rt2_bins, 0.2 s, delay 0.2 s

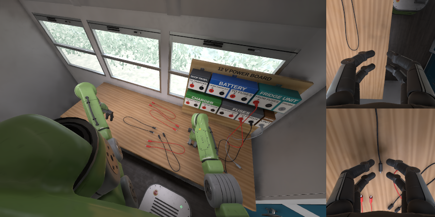R 494 -34 66, -1 -8 -100, -99 15 0, 26, tips 18 -21 147, 18 21 147, -18 21 147, -18 -21 147. L 325 526 222, 0 0 -100, -100 -2 0, 26, tips 18 21 147, 18 -21 147, -18 -21 147, -18 21 147. Base. Camera 104 33 823, 59 26 -76, 40 -92 0

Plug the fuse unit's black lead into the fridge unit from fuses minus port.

0 128 127 118 128 128 128 201 128 128 128 128 128 128 128 128 128 128 128 128 128 128 128 128 128 128 203 128 128 128 128 128 128 128 128 128 128 128 128 128 128 128
